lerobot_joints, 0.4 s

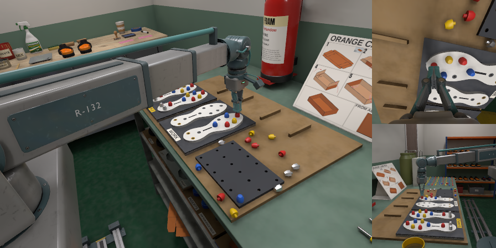R joints -23 84 136 132 0 -84 -82, 718 277 75, 0 0 -100, -97 -26 0, 0. Torso joints 706. Base. Camera 252 -359 525, 31 78 -54, 89 -44 -12
{"j1.pos": -22.6, "j2.pos": 84.2, "j3.pos": 135.9, "j4.pos": 132.0, "j5.pos": -0.2, "j6.pos": -84.3, "j7.pos": -82.3, "grip.pos": 0, "t1.pos": 706.0, "forward.pos": 0.0, "left.pos": 0.0, "turn_left.pos": 0.0}

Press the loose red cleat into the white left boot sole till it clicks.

{"j1.pos": -22.6, "j2.pos": 82.9, "j3.pos": 137.5, "j4.pos": 133.7, "j5.pos": -0.1, "j6.pos": -83.1, "j7.pos": -82.4, "grip.pos": 0, "t1.pos": 705.8, "forward.pos": 0.0, "left.pos": 0.0, "turn_left.pos": 0.0}
